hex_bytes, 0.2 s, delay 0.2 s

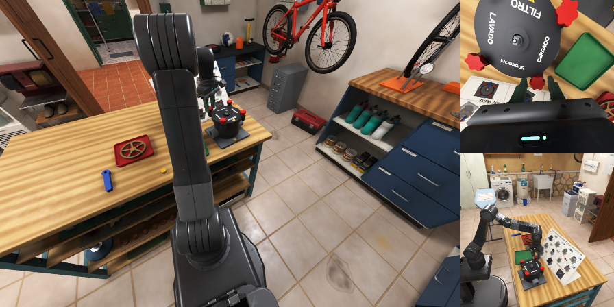R -103 426 698, 0 100 0, -50 0 -87, 42. Base. Camera 586, 0 74 67, 100 0 0

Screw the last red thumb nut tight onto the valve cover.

8007FF7FC80A8002789F2800800800
